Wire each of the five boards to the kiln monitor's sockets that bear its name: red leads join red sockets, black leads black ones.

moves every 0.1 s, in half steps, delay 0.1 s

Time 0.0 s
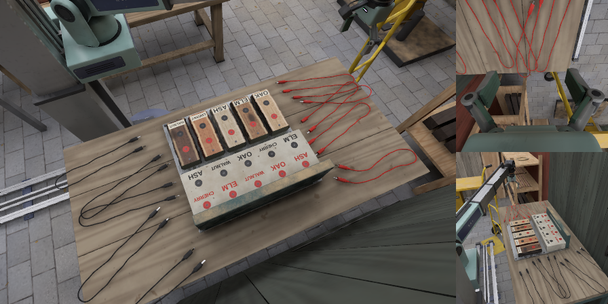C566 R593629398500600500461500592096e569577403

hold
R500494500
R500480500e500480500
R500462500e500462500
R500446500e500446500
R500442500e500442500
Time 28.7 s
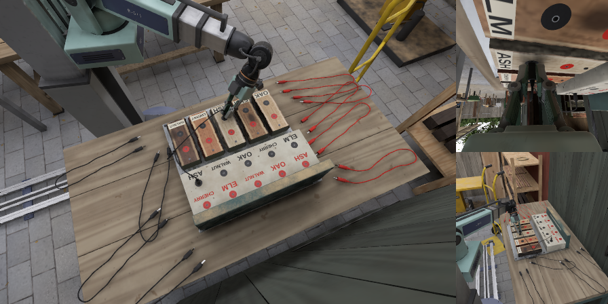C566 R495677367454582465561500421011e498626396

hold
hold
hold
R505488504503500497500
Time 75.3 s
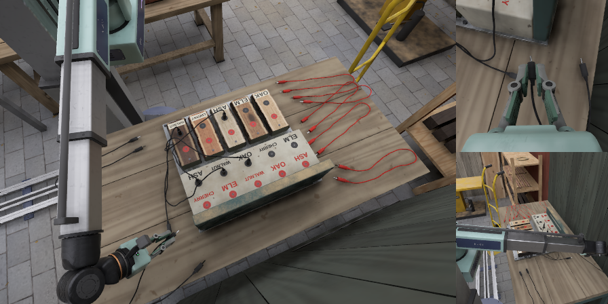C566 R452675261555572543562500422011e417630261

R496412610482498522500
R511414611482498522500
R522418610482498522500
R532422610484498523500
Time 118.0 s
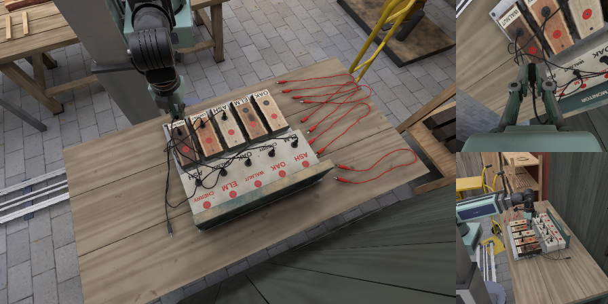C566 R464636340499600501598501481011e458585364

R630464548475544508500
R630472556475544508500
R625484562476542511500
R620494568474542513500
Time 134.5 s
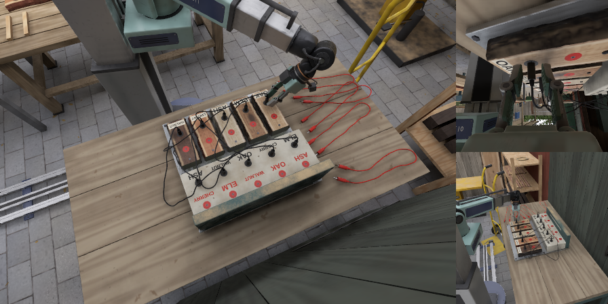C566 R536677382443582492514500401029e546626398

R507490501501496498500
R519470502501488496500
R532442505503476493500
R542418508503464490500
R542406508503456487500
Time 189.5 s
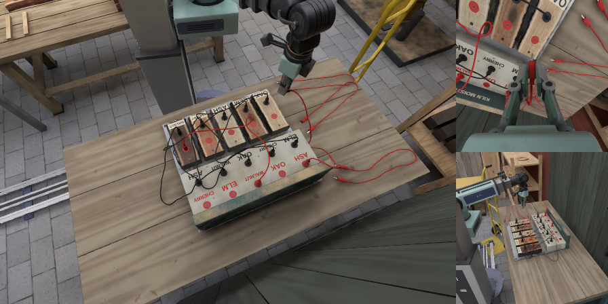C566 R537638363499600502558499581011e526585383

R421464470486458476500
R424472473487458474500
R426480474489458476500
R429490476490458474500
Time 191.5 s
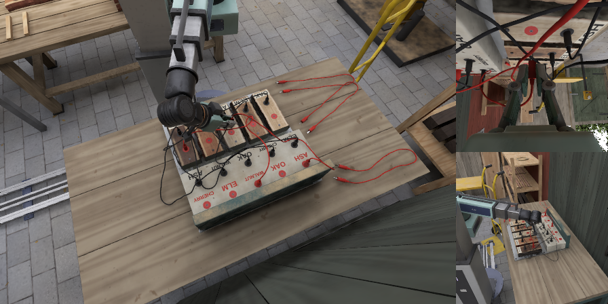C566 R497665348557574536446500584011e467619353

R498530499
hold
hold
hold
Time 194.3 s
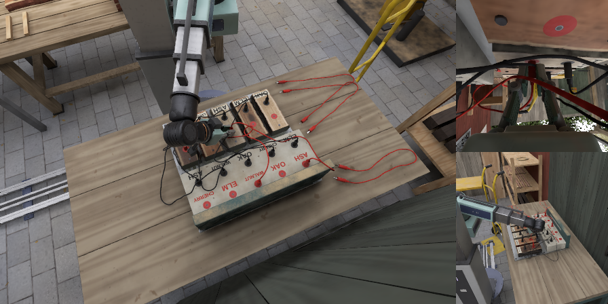C566 R497677348556570544438500579011e467631347

hold
hold
hold
hold
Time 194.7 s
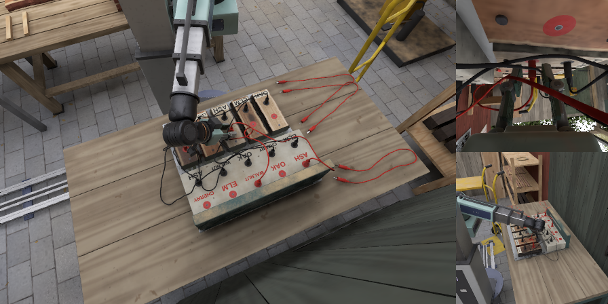C566 R497676348556570544438500579030e467631347

R494490495497500503500
R483472486494500508500
R474446479487500516500
R472424477480500525500
R488412486475498534500
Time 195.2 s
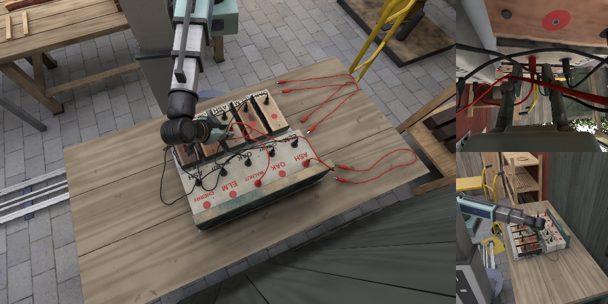C566 R495674346554573542438500579030e466627347

R516414500471498539500
R546426516470498540500
R574440529469500539500
R596452536469500539500
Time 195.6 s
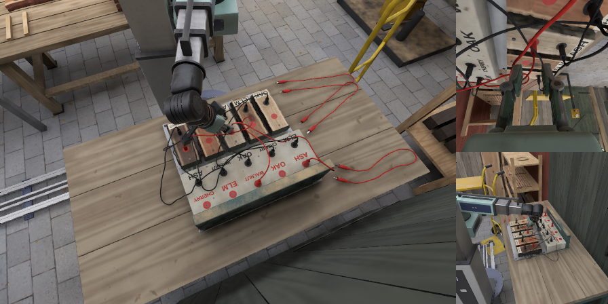C566 R495659345537588530438499578030e475608353

R613462542469498539500
R623470542469498539500
R629480544470498537500
R631488544470500535500
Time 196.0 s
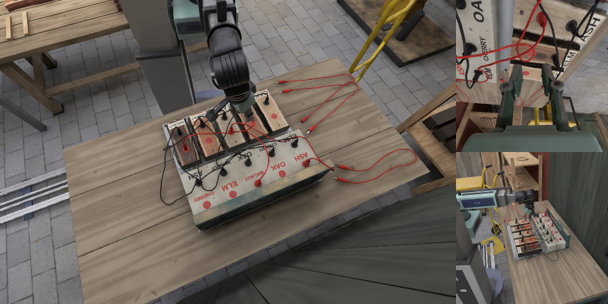C566 R509653350519597516437499578030e498598368

R633498545471500533500
R635504547471500533500
R635512547474498533500
R632520547474498533500
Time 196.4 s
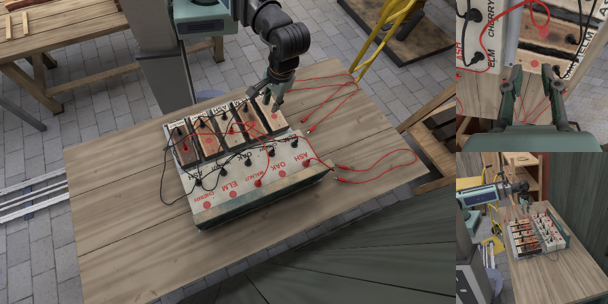C566 R530651358498600499437500578030e524596383

R630528546472498534500
R628538549472498534500
R626544550470498535500
R619552552470498535500
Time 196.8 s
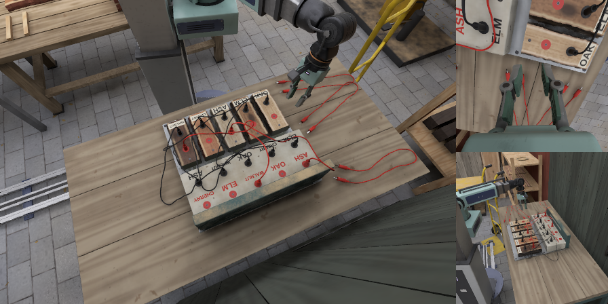C566 R554655367477596482436499577030e550602395

R615560552470498535500
R607566552470500537500
R596572549470500537500
R582574545469500539500
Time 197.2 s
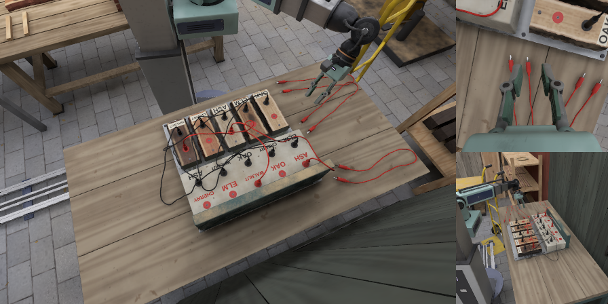C566 R573664375459584466436500577030e575614408

R567574538469498539500
R549566529471498536500
R531552519476498530500
R517534511484500520500
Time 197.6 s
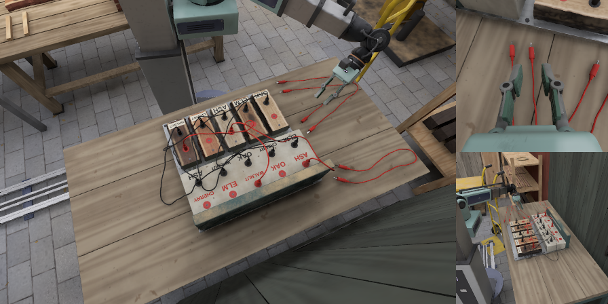C566 R583675381444569453436500577030e595633419

R506518505491500511500
hold
hold
hold
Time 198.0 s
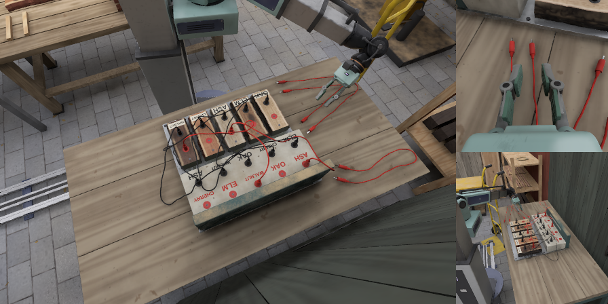C566 R586680383437557447435500576030e600641423

R480506484
R459512467500498500500
R444522455500496500500
R441530452
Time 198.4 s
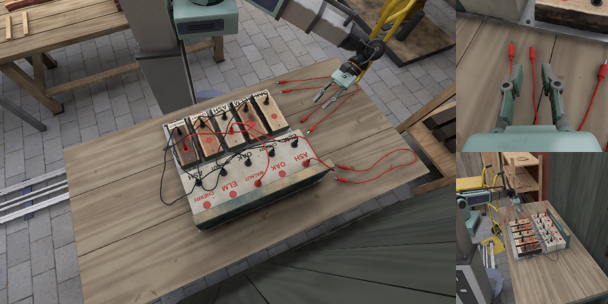C566 R584681381437557447435500576029e597642421

R445540456500496500500
R452546461500496500500
R466544472
R478536482
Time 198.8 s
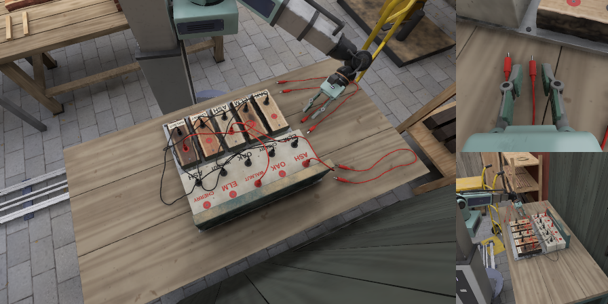C566 R575687374439557446434500575030e589646416

hold
R497510497
hold
hold
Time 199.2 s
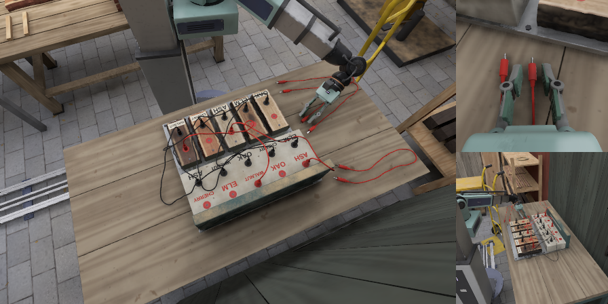C566 R572691372439557445433500574030e586650414

hold
R500500500500500500470
hold
hold
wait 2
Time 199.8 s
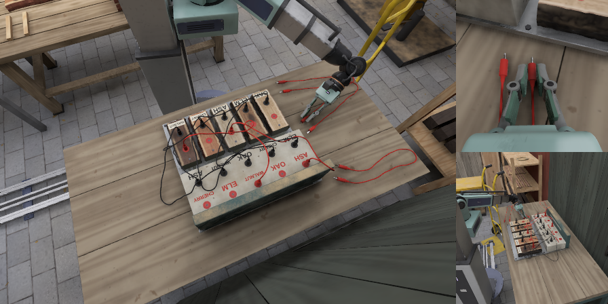C566 R572691372439557445433500574014e586650414

hold
R499490502504500495500
R496472502509500489500
R490448502516502480500
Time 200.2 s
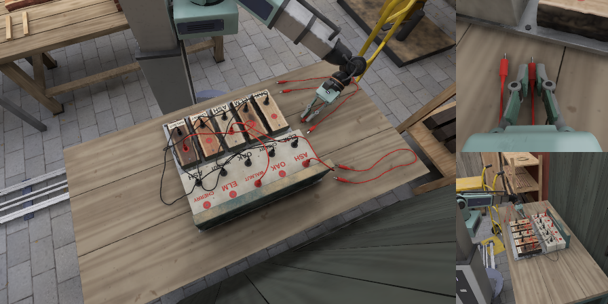C566 R572691372440558446433500574011e586650414

R481422505523502472500
R472398506529504467500
R465380505532504464500
R459370503531502461500
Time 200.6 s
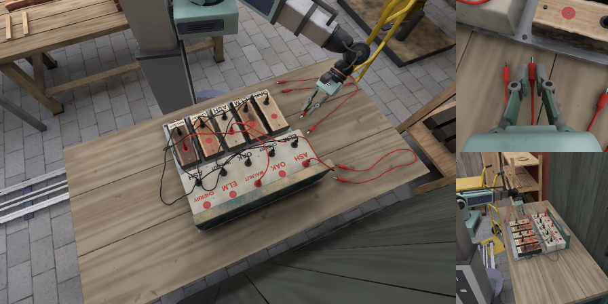C566 R569678372449573455434500575011e579634411

R455366502531502461500
R450368498531502461500
R445372495531502461500
R442384492531502461500
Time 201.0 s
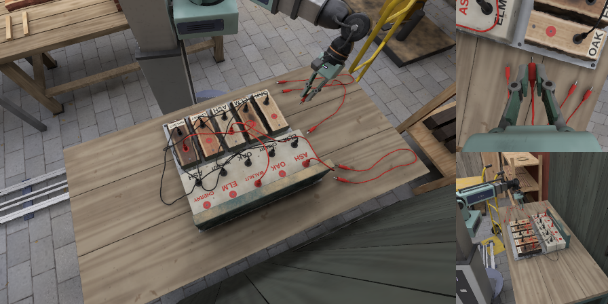C566 R563659372464588469435500576011e564608406

R439398490531502461500
R439420487533502459500
R439442487533502459500
R443468485533502459500
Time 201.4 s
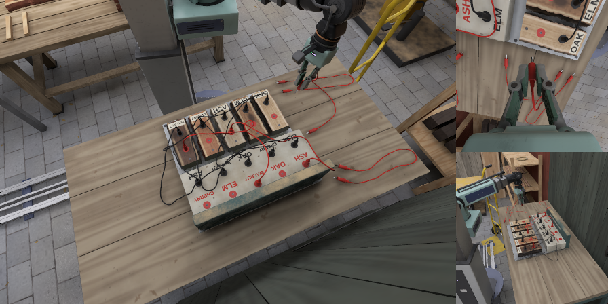C566 R553641371487598489436500577011e546590397

R446494485533502459500
R450520486531502461500
R454544486531502461500
R462568487531502461500
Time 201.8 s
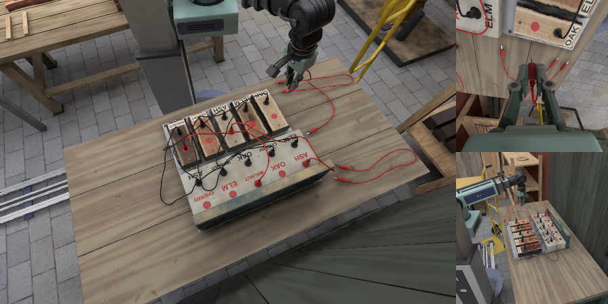C566 R544640368509599507437500578011e529587387

R467588486533502459500
R473608486531502458500
R477622487531502458500
R482618491527502463500
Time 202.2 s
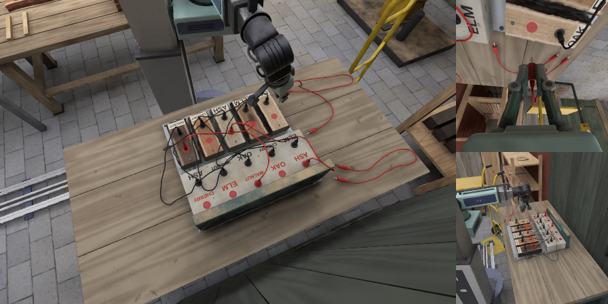C566 R539652366528593523438500578011e514600377

R486598492521502471500
R491568495514502483500
hold
R498516499503500497500
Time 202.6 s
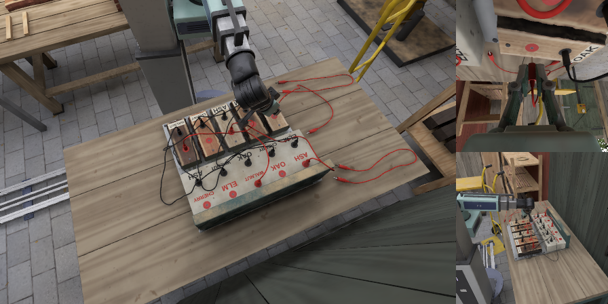C566 R537669365544583534439500579011e505619369

hold
hold
R500500500
hold
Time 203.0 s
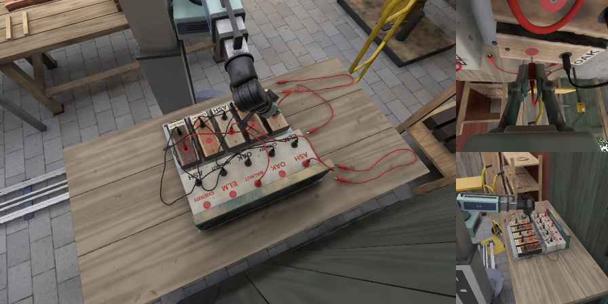C566 R537671365545582535439500579011e504621368

hold
R500508500
R499514502
R499524502
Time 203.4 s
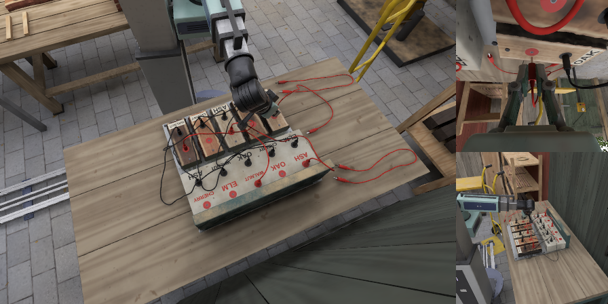C566 R537671365545582535439500579011e504621368

R500530500
R500536500
R500536500
R500530500
